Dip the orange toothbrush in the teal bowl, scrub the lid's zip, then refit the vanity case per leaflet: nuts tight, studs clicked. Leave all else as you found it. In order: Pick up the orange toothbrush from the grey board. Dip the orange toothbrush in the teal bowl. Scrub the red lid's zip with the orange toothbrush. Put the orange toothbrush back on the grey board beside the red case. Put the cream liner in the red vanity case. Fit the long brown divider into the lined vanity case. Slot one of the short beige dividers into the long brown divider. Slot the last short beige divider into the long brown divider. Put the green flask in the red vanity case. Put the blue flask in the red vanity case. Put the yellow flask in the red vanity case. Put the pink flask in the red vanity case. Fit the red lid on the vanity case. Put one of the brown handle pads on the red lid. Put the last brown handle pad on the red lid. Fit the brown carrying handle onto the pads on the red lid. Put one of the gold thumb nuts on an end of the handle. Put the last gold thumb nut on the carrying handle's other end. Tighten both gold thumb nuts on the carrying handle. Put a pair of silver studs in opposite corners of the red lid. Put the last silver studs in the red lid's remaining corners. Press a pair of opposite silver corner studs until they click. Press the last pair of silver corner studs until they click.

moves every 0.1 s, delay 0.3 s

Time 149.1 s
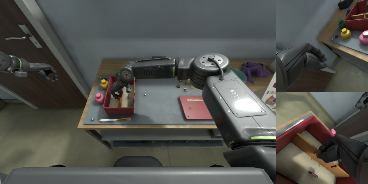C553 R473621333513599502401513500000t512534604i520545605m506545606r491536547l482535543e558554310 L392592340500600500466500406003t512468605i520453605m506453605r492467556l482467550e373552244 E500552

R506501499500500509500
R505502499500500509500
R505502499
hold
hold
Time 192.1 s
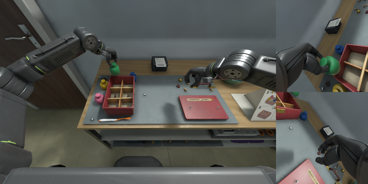C553 R566592333500600500466500594019t512524605i520555606m506555606r491534555l482533550e626542256 L465590368499600501446500416012t513478604i512444605m505462553r491464547l482465542e402556295 E500552

L500506487
L500502494500503500500
hold
hold
hold
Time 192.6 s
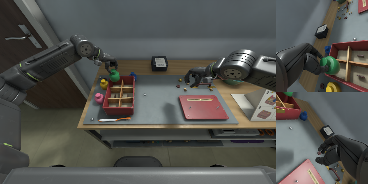C553 R566592333500600500466500594019t512524605i520555606m506555606r491534555l482533550e626542257 L465593358500600500430500429012t513478604i512444605m505462553r491464547l482465542e397559290 E500552

L499508500499500500500
L499517501498500499500e502504501
L500527500
L500532500
L500535499
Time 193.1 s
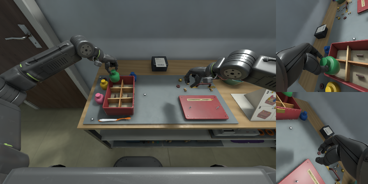C553 R566592333500600500466500594019t512524605i520555606m506555606r491534555l482533550e626542257 L465595358500600500430500429012t513478604i512444605m505462553r491464547l482465542e396560290 E500552

L499535499
L500531498
L500526498
L500521499
L499516499
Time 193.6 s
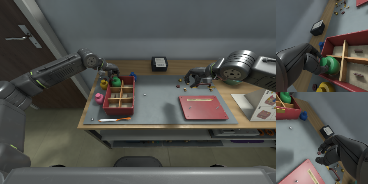C553 R566592333500600500466500594019t512524605i520555606m506555606r491534555l482533550e626542257 L465609359501600498430499429012t513478604i512444605m505462553r491464547l482465542e397565289 E500552

L499510499
hold
hold
hold
Lt500491498i502509498
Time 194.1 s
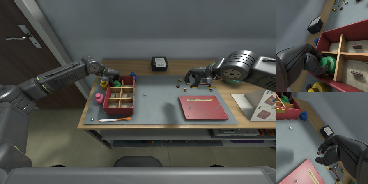C553 R566592333500600500466500594019t512524605i520555606m506555606r491534555l482533550e626542257 L465617359501600498430499429012t513478604i512444605m505462553r491464547l482465542e398569289 E500552

Lt500501500i500501500
Li500499500
Lt500501500i500498500
Lt500502500i500498500
Lt500503500i500497500
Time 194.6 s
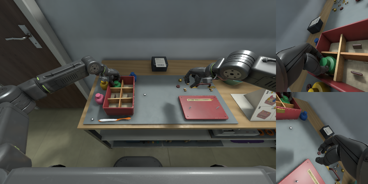C553 R566592333500600500466500594019t512524605i520555606m506555606r491534555l482533550e626542257 L465617359501600499430499429014t513479604i512443605m505462553r491464547l482465542e398569289 E500552

Lt500506500i500495500m500501503r500500502l500501501
Lm500500505r500501503l500501504
Lt500503500m500500505r500502506
Lm500500505r500501503l501501505
Lm500501504r500500502
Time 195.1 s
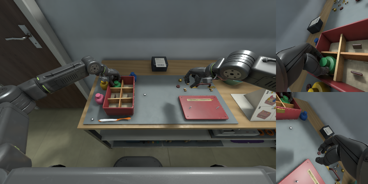C553 R566592333500600500466500594019t512524605i520555606m506555606r491534555l482533550e626542257 L465617359501600498430499429020t513484604i512438605m505463554r491464548l482466543e398569289 E500552

Lm500501504r500500502l501501503
L500499499
hold
L500497499r500500502l500500501
L500494499
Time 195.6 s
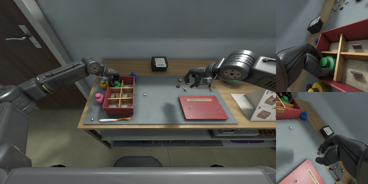C553 R566592333500600500466500594019t512524605i520555606m506555606r491534555l482533550e626542257 L465617359501600498430499429023t513486604i512436605m505464562r492466553l482467549e398569289 E500552

L500487499
L499477499r500500501
L499468499
L499463499e499484503
L500468499e500484504
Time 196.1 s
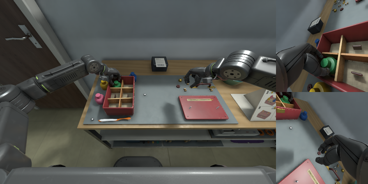C553 R566592333500600500466500594019t512524605i520555606m506555606r491534555l482533550e626542257 L466614358501600498430499429023t513486604i512436605m505464562r492466555l482468550e397568289 E500552

L500480499
hold
hold
hold
L510499509500497500500t500503500i500497500
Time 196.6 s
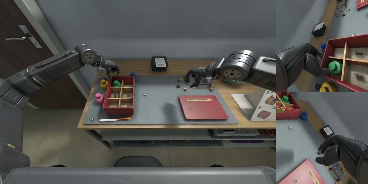C553 R566592333500600500466500594019t512524605i520555606m506555606r491534555l482533550e626542257 L465602359501600499430499429023t513486604i512436605m505464562r492466555l482467550e397562289 E500552

L521499519501494500500t500504500i500496500
L534499530501491501500t500504500i500496500
L541499536501488501500
L545501540501487500500
L545505539501486500500
